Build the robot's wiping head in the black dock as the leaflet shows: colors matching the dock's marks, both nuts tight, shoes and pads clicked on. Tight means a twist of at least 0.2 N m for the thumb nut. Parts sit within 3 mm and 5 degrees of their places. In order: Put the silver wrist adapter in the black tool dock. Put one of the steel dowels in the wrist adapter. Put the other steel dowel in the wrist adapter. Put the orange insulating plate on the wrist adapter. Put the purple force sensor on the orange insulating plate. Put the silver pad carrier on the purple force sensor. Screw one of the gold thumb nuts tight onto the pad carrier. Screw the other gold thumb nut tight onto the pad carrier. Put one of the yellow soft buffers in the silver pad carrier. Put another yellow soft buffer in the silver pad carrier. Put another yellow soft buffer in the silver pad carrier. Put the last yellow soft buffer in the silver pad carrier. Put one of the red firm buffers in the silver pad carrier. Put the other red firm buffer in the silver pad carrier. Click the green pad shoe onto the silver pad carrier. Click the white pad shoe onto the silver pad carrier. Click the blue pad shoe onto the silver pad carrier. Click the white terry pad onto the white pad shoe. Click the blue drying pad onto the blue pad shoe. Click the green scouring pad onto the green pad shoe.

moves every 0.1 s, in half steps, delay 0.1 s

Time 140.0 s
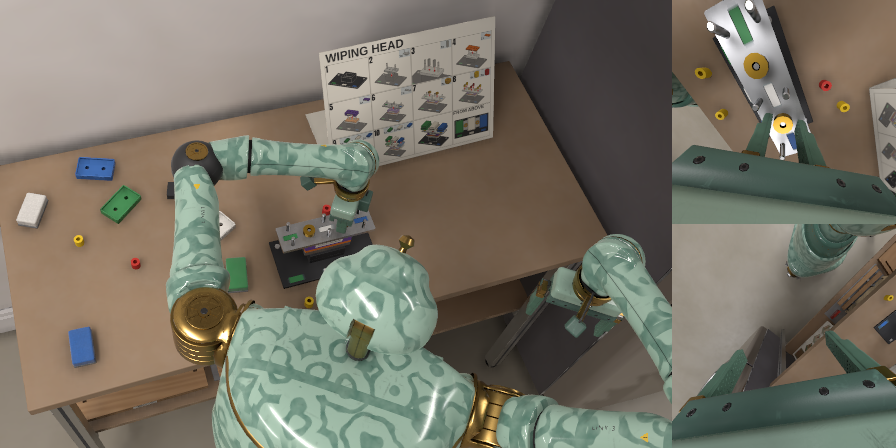C559 R628802387500600500405500530110e643735316 L536852459500600500495500600032e465791450

L502498499498380501500
L499500498498378501500
L497500499500378500500
L499498498500378500500
L500498500500378500500
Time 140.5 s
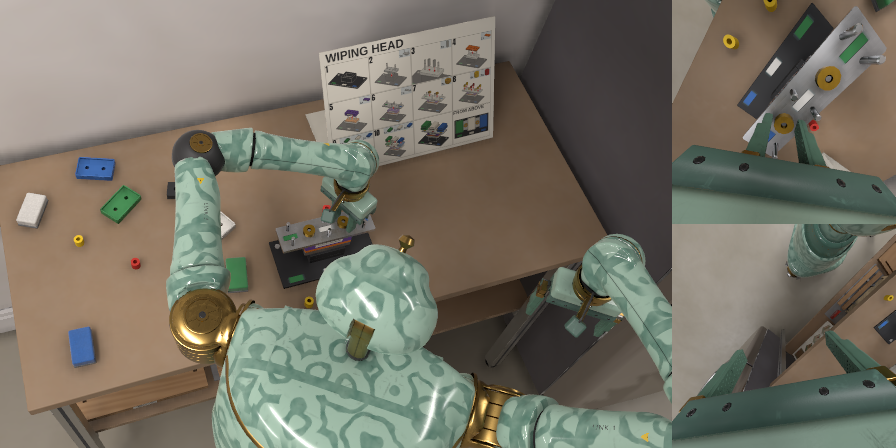C559 R628802387500600500405500530110e643735316 L536852459500600500414500551032e466783450

L500498500500388500500
L499498498500428500500
L499498498500480500468
L500500500499544498500
L500500500499594498500
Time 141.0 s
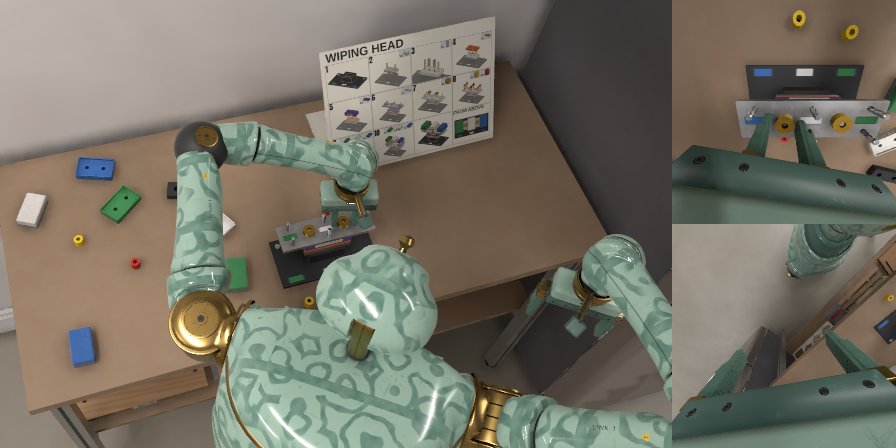C559 R628802387500600500405500530110e643735316 L536852459499600500400499494025e467779450

L502500499500618500500
L502500499500624500500
L500500500500624500500
L500500500502622499500
L501500502501622497500
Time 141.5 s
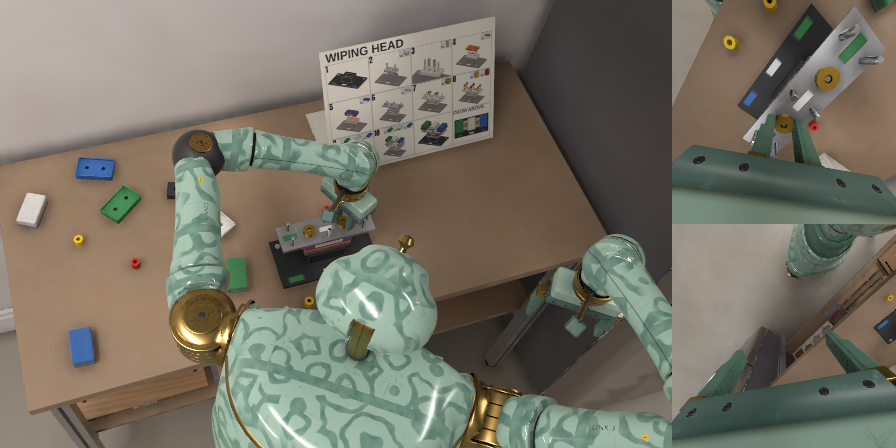C559 R628802387500600500405500530110e643735316 L536852459499600500445500583025e466787450

L501500502499622498500
L501500502500622500500
L501500502502622499500
L501500502502622499500
L501500502502620499500e498540496
